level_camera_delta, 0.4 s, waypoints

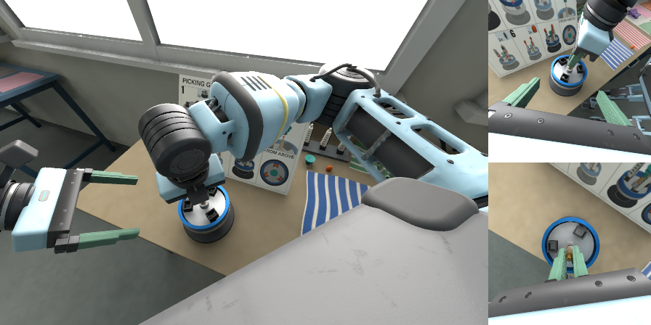R -103 347 188, -8 98 16, 91 0 42, 13. L -218 290 139, 72 62 32, 41 0 -91, 108. Base. Head -25 50. Camera 1279, 0 77 64, 100 0 0

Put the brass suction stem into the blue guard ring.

R500502502500500500497 L500500500 B500500500 E500500
